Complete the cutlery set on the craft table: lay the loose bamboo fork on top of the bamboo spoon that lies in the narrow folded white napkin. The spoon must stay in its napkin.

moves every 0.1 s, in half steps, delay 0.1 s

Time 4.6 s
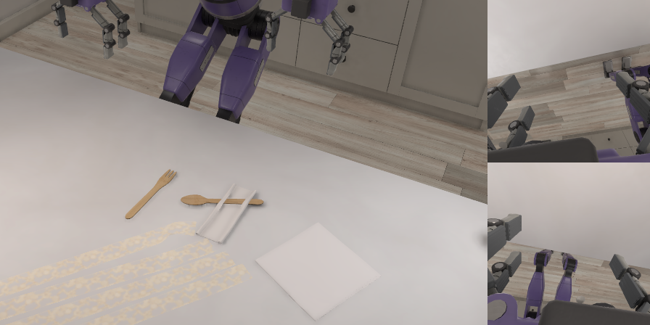C539 R422669560500600500410500544128e365621621 L536654527500600500410500544128e588615589

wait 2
L502500499
L504500499
L506498498
L508498498498498501500
L512498497
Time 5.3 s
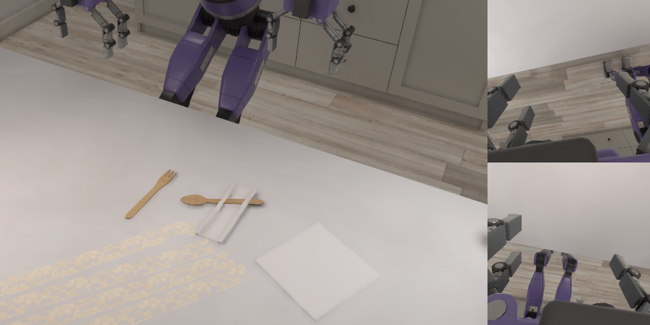C539 R422669560500600500410500544128e365621621 L537654527500600500410500544128e589615589

L514498496498498501500
L515498496
L517500495498496501500
L520500497e507510504
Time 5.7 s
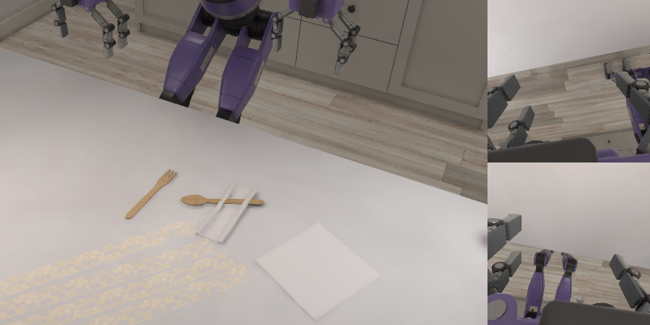C539 R422669560500600500410500544128e365621621 L540654526500600499410500543128e590615591

L522500496498496501500e507512502
L521500494498496501500e507510504
L523502494498496501500e508508506
L526504495499496502500e510512508
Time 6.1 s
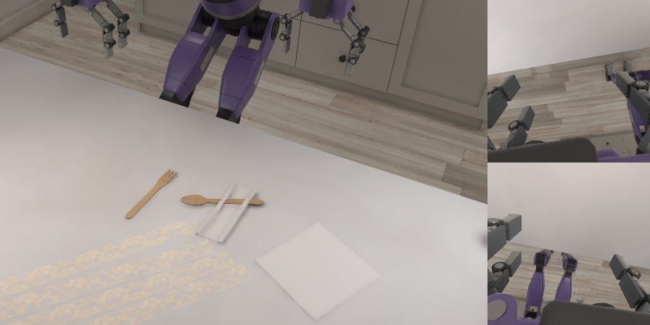C539 R422669560500600500410500544128e365621621 L544654525499600497408500540128e592617592

L528506495499496502500e510512508
L527508493499496502500e510516508
L528510495499494502500e510520506
L525512493499494504500e509522504
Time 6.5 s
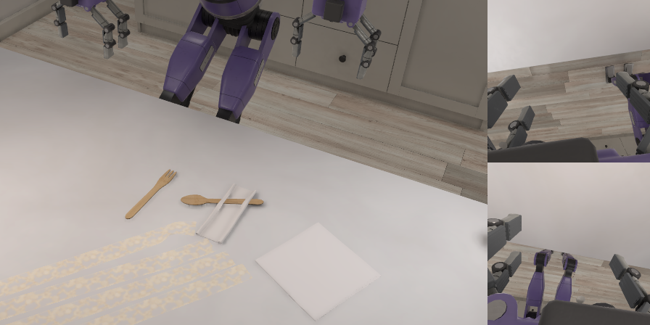C539 R422670560500600500410500544128e365621621 L550655524497600496407499537128e594620594

L523516494501496504500e510522506
L523520494501498504500e509526504
L521522492502498506500e506528498
L516524492502496506500e506534498
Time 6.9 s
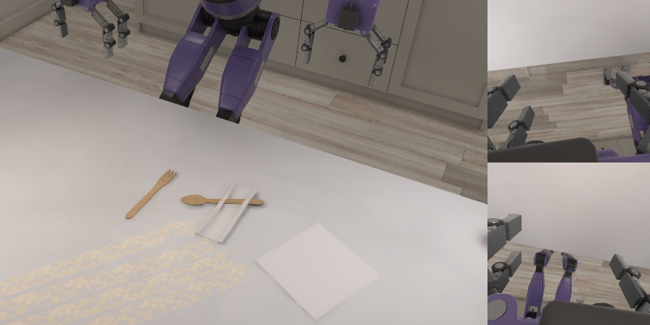C539 R422669560500600500410500544128e365621621 L556659522494600496406496534128e596625595

L514528490502498506500e503534495
L508530490502500506500e503534497
L503534489502500508500e499536490
L496536486502502508500e497536488
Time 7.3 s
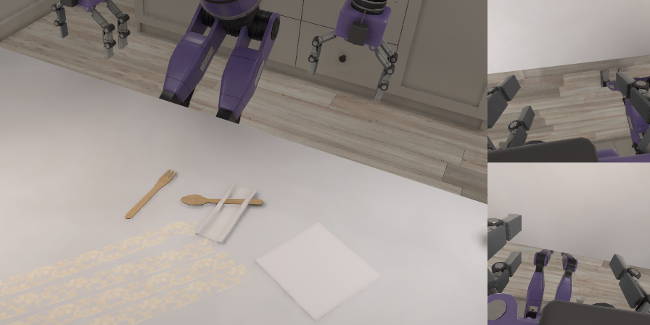C539 R422670560500600500410500544128e365621621 L559665520490599498406491533128e597633594

L493540487504502507500e494538485
L484536486504504507500e491536480
L477538483503504505500
L471536483503506505500
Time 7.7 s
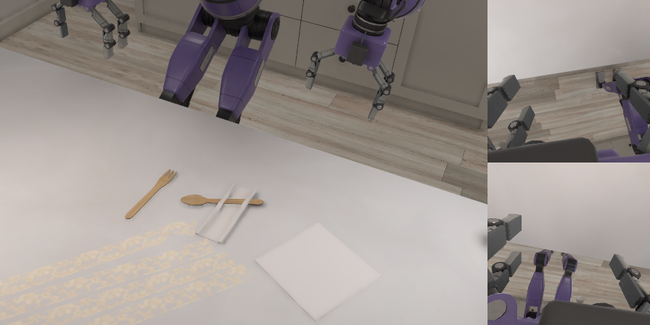C539 R422670560500600500410500544128e365621621 L557673517484599501407484534128e595641590

L466534482504508507500
Re500500500 L459534480502510508500e469574461
L451530480502510506500e463596454
L436534476502514506500e456568450
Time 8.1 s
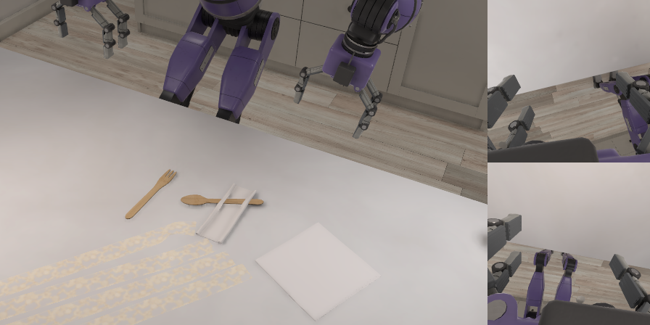C539 R422669560500600500410500544128e365621621 L550680514480598505410479539128e592643586

L436528476503514503500e457532455
L439516479501514502500
L435512482501514502500
L433510480498514501500
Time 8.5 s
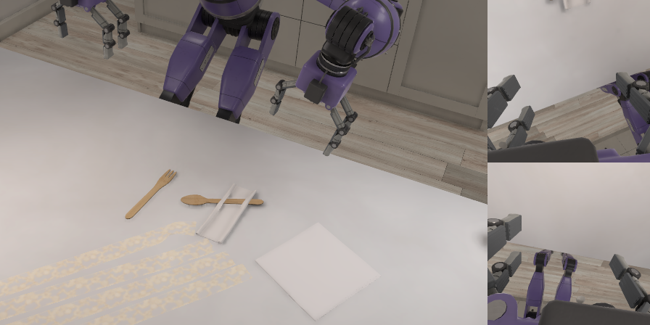C539 R422669560500600500410500544128e365622621 L536686509478597510416476548128e582653576

L428506480498514501500e457502464
L427502482500514500500e455494464
L428498484499512498500e456492468
L426498486498508499500e456490468
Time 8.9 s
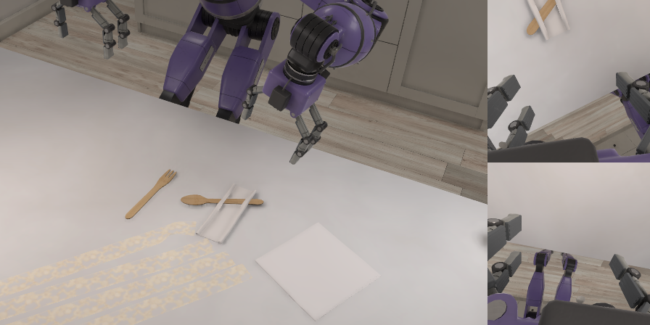C539 R422669560500600500410500544128e366621621 L521688505480597513421476557128e572654567

L425496489499504496500e455488471
L425494489499502496500e450484468
L425494491499500496500e454482473
L428494494499498496500e457478476
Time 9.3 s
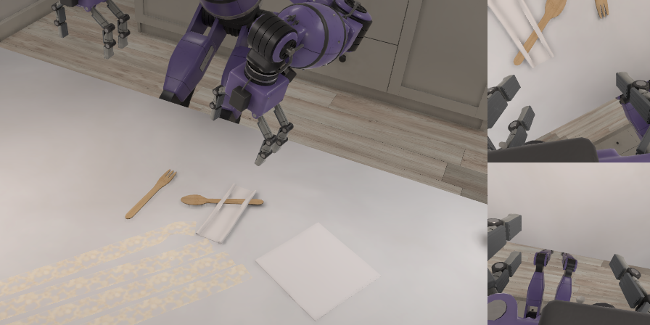C539 R422670560500600500410500544128e366622621 L504687502483598513423479560128e561651560

L433492495498496494500e457476478
L437490496496494493500e457474478
L439488497496494493500e460474484
L445486496497494495500e463472487
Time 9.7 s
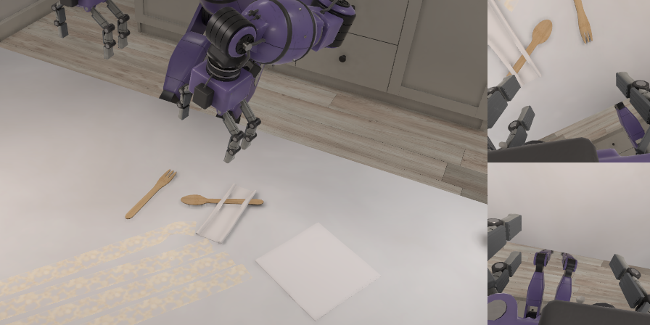C539 R422670560500600500410500544128e365622621 L489685501488599512421483558128e550646554

L451486496497494495500e463470487
L456484497494494493500e468470490
L460484498494494493500e471470491
L464484497495494495500e474474495
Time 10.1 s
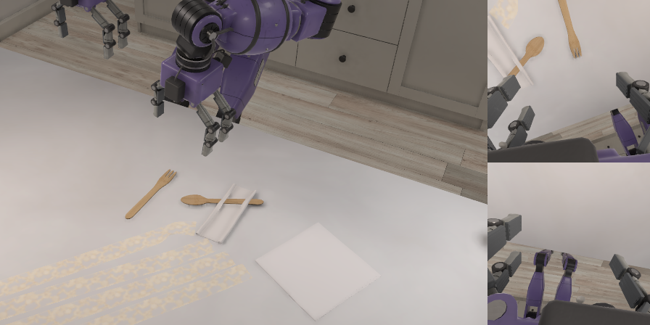C539 R422670560500600500410500544128e365622621 L477682500493599508417489555128e542640551

L470484497495494495500e479474497
L477484498495494495500e481476497
L479486497495496495500e483480498
L481488497495496497500e485482498
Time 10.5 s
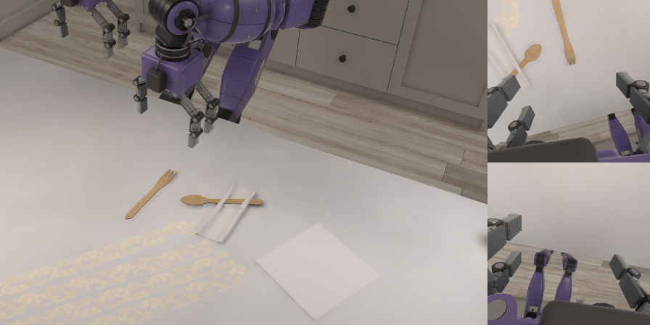C539 R422670560500600500410500544128e365622621 L471679500497600504414495551128e536634550

L485488498495496497500e487480499
L489490497e487482499
L491492498498498499500
L496496499
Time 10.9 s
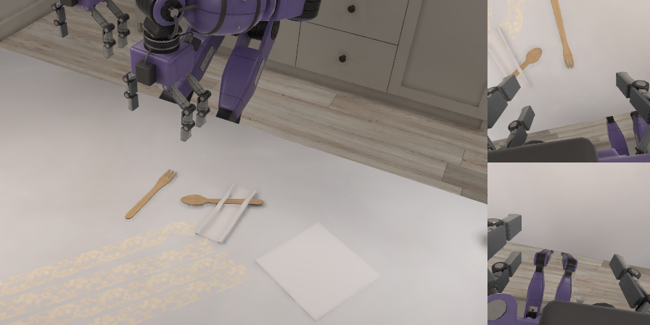C539 R422669560500600500410500544128e365621621 L467676499499600501413499549128e533630550

L498498499
hold
hold
L500510500499500498460
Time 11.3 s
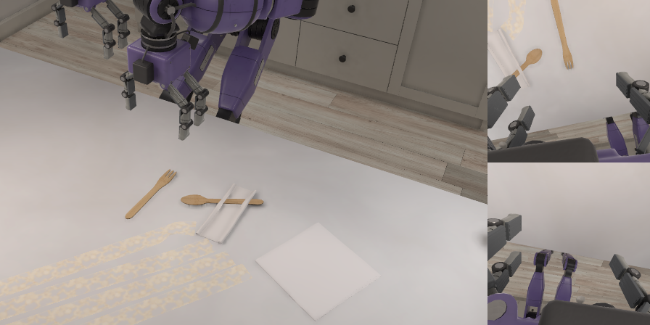C539 R422670560500600500410500544128e365621621 L466676499500600500412499548128e532629550

L500522500499500498460
L500534500499500498460
L500542500
L501546502500500500460
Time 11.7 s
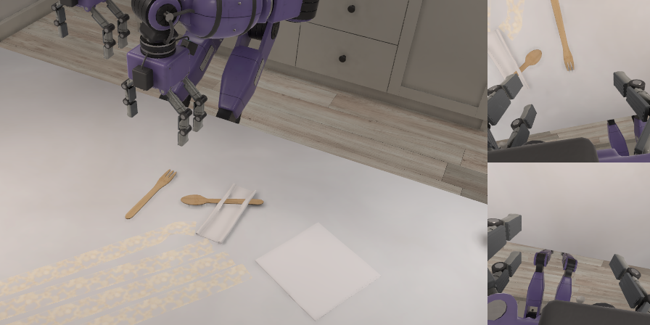C539 R422670560500600500410500544128e365621621 L466680499501600500412501548117e532631550

L501544502500500500460
L500544500499500502460
L500544500501500502460e509512502
L502538499500498500460
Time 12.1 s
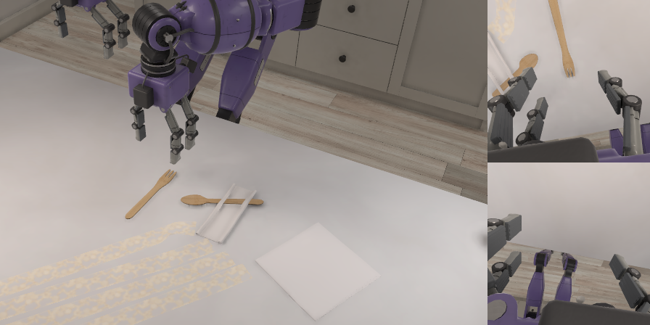C539 R422669560500600500410500544128e365621621 L466690499500600500413501548088e533636550

L499530498500500500460
L498522501500500500472
L500514500
hold
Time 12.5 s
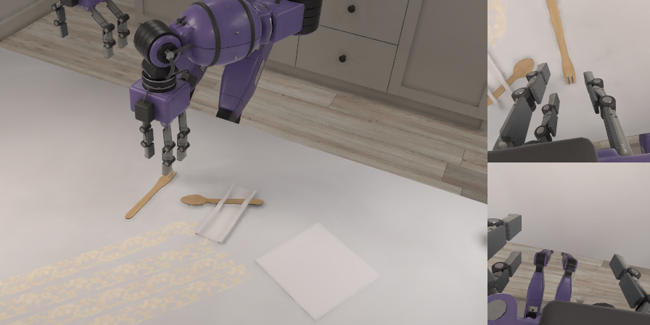C539 R422669560500600500410500544128e365621621 L466697499500600500412500548048e533638550

hold
hold
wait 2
L502514501
L502530501
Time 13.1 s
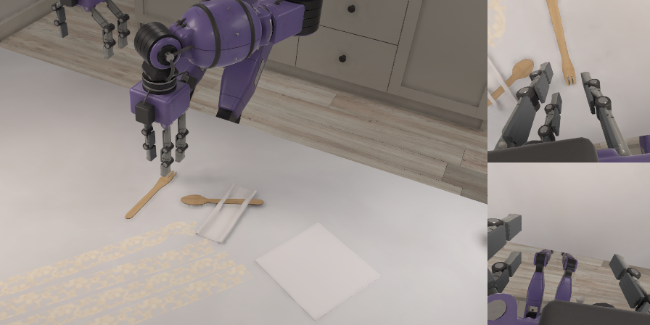C539 R422669560500600500410500544128e365621621 L466698499500600500412500548040e534638550

L502540501
L502540499
L502536499
L500528500
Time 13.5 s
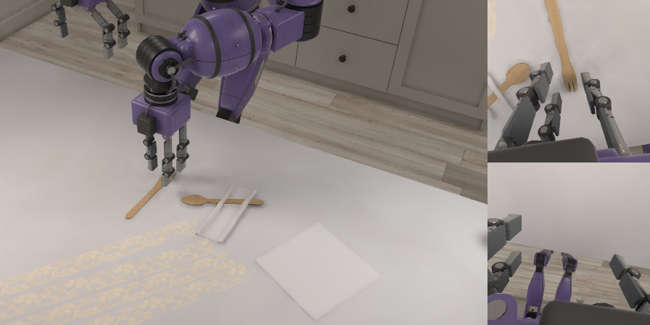C539 R422670560500600500410500544128e365621621 L467706499500600500412500548040e534642550

L501522502
L500518500
hold
hold
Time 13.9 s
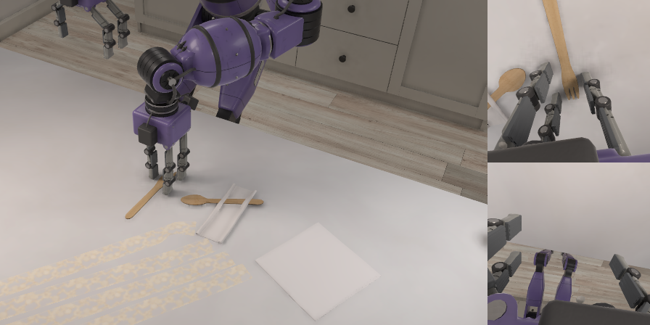C539 R422669560500600500410500544128e365621621 L467711499500600500412500548040e534644550

hold
L500504500500500500481
hold
hold
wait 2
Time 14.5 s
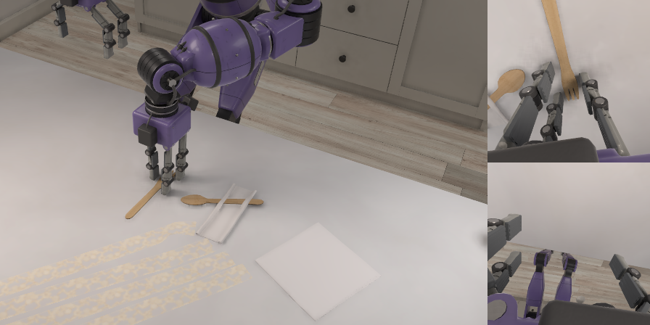C539 R422669560500600500410500544128e365621621 L467711499500600500412500548027e534644550

hold
L500502500
L500502500499500498497
hold
L500502500500500500500
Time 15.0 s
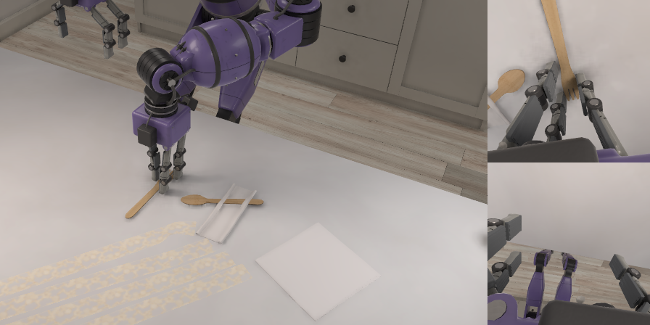C539 R422669560500600500410500544128e365621621 L467711499501600500412501548023e534644550

hold
L500496500
L500482500
L500472500500490500500
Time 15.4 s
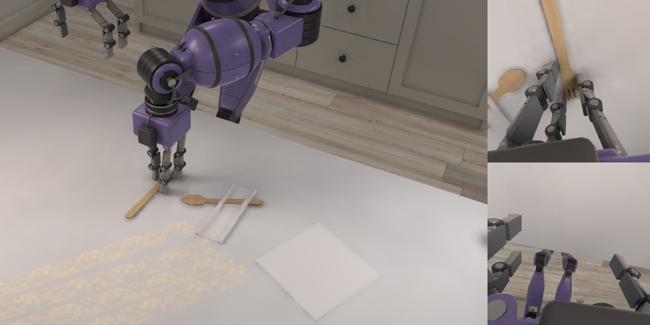C539 R422670560500600500410500544128e365621621 L467710499501600500412500548023e534644550

L502474499498474501500
L503478497498458501500e504484499
L505476497500446500500e504482501
L509474496500440500500
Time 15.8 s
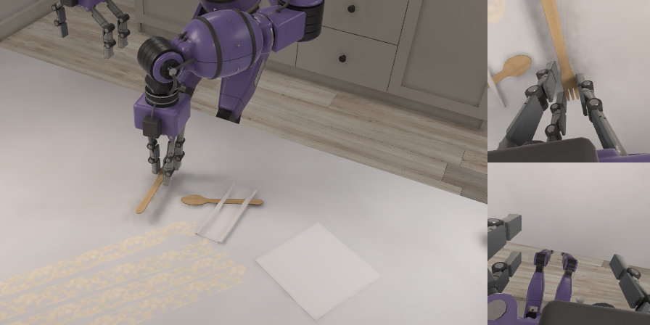C539 R422670560500600500410500544128e365622621 L468705499500600499403501526023e535641550

L513474494498438501500
L519482493498438501500
L520484491498438501500
L524488488499438498500
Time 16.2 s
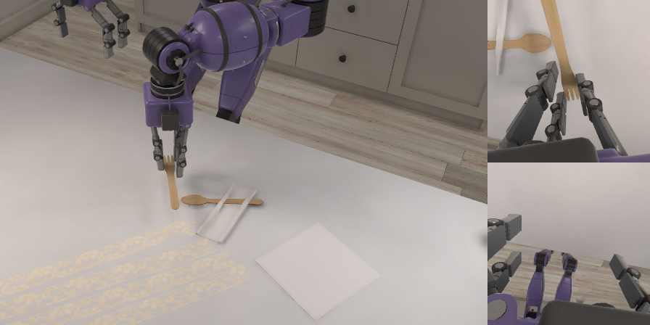C539 R422669560500600500410500544128e365622621 L471700498501600498402500478023e537639550

L524490488499438498500e507488502
L524492490499438498500
L526496489498438499500
L528500488498438499500
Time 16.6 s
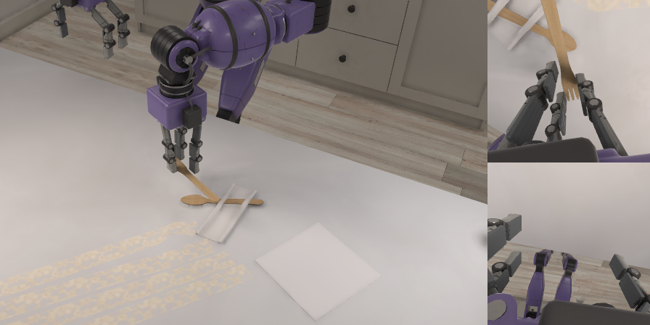C539 R422670560500600500410500544128e365622621 L476697495503600498424501435023e538637551

L526504489500438500500
L524506490500438500500
L524510490499440498500
L522510490499444498500e505498503
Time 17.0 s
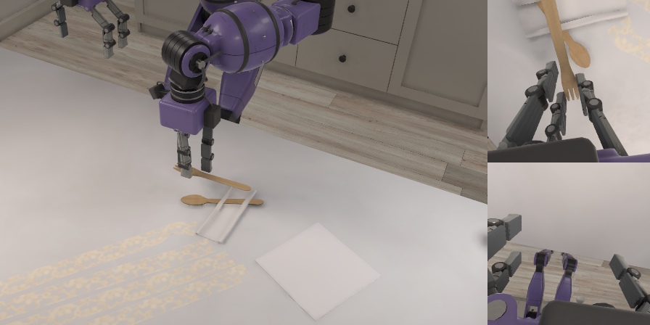C539 R422669560500600500410500544128e365622621 L482698492504600499462501407023e541638551

L516512492499452498500e500496500
L511510495499464498500
L508508498499476498500
L505502497498486501500
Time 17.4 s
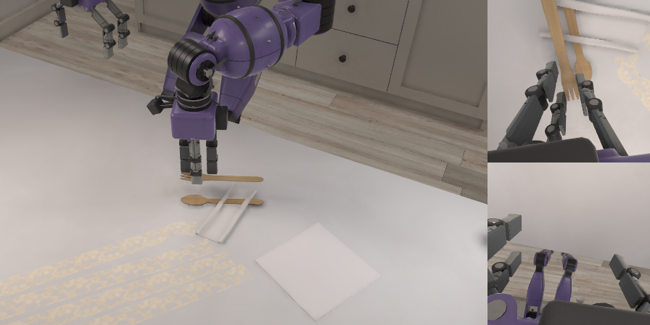C539 R422670560500600500410500544128e365622621 L485701491505600501494501400023e541638551

hold
hold
hold
L499506488
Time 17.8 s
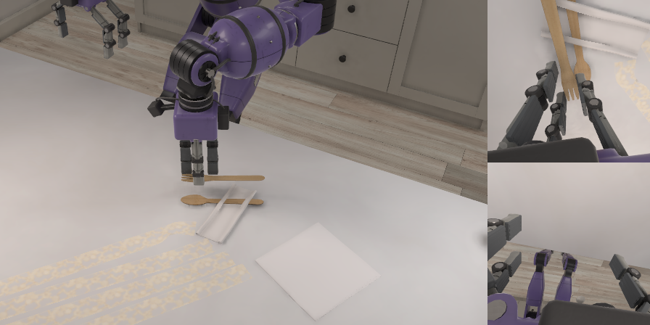C539 R422669560500600500410500544128e365622621 L486701491505600500498500400023e541638551

L498512478
L497522474
L498528476
L498528484
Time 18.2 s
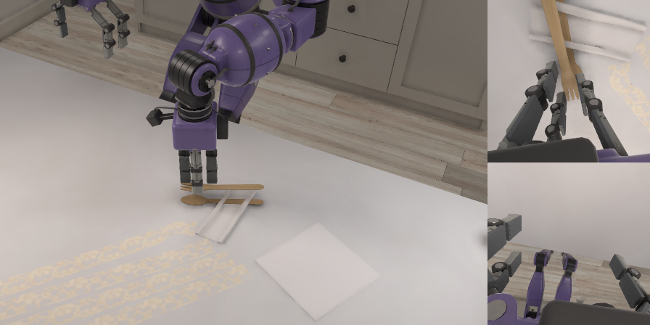C539 R422670560500600500410500544128e365622621 L485705486505600501498501400023e538640550

L498522492
L499516498
L500510500
hold
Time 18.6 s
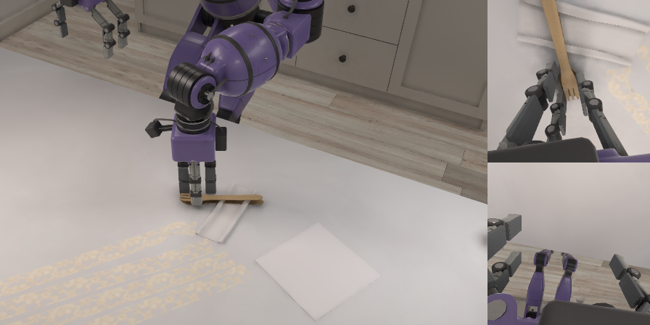C539 R422669560500600500410500544128e365622621 L485709485505600500498500400023e535643550

hold
hold
L500500500502500499508
hold
L500500500500500500500
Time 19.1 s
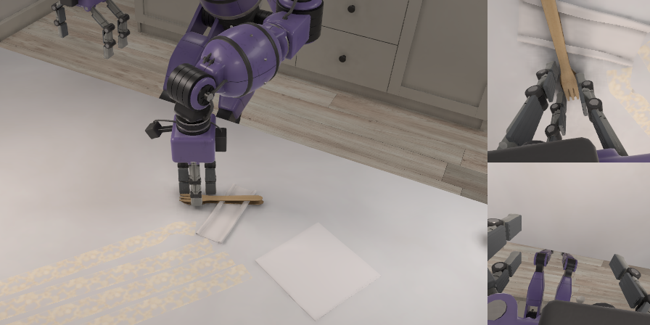C539 R422669560500600500410500544128e365622621 L485709485505600501498501400023e535643550

hold
hold
hold
L500492500
L500474500
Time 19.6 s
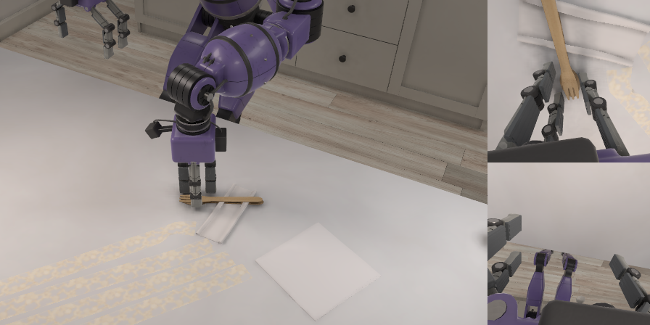C539 R422669560500600500410500544128e365622621 L485709485505600501498501400031e535643550

L502448506501500502500
L502420516499500504500
L505406528499500504500e536456511
L511408541501500504500e541454514
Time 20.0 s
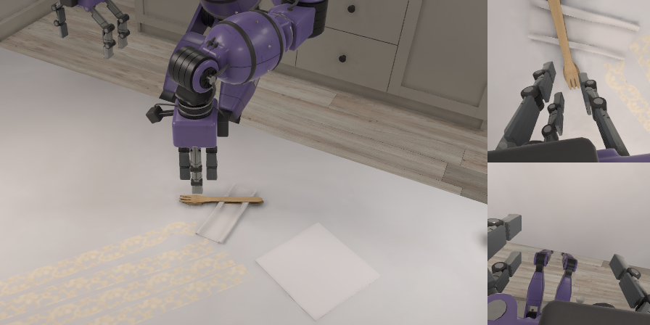C539 R422670559500600500410500544128e365622621 L485698486503600500498500400031e538638550

L510422545501500504500e544462517
L509442541501500504500
L506466530
L501486512
